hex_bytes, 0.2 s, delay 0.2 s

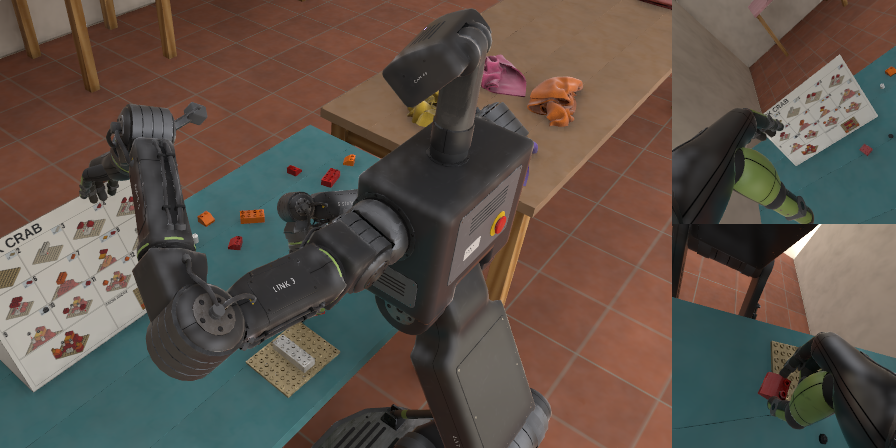R -6 1099 1004, -3 100 -1, 36 0 -93, 15, tips 15 26 124, 15 67 125, 7 45 63, -10 42 56, -22 41 51. L -306 692 834, 0 100 0, 77 0 -64, 96, tips 15 12 123, 21 -106 124, 4 -106 125, -13 -107 122, -28 -104 102. Base. Camera 1164, 2 65 76, 100 -4 0

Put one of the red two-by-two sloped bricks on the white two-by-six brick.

6E890E8087F380161CFF08008008008008008008008008008008008008008008007FA803801800800800000800800800800800800800800800800800800800800800800800800
